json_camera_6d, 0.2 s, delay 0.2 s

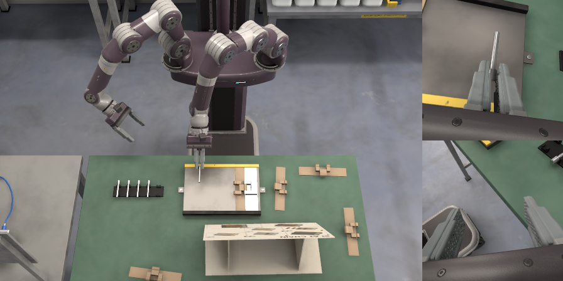R -300 -38 1974, 68 64 35, -48 76 -44, 77. L -45 97 1916, 0 97 22, -100 0 3, 11. Base. Camera 1775, -2 -51 -86
{"right": {"position": [-0.300, -0.038, 1.974], "rotation": [0.545, -0.134, -0.828, -0.484, 0.756, -0.441], "gripper": 0.077}, "left": {"position": [-0.045, 0.097, 1.916], "rotation": [-0.026, 0.224, -0.974, -1.000, -0.005, 0.025], "gripper": 0.011}, "base": [0.000, 0.000, 0.000]}

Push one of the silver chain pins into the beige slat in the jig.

{"right": {"position": [-0.300, -0.037, 1.974], "rotation": [0.546, -0.133, -0.827, -0.485, 0.755, -0.441], "gripper": 0.077}, "left": {"position": [0.047, 0.081, 1.928], "rotation": [-0.030, 0.229, -0.973, -1.000, 0.000, 0.031], "gripper": 0.000}, "base": [0.000, 0.000, 0.000]}
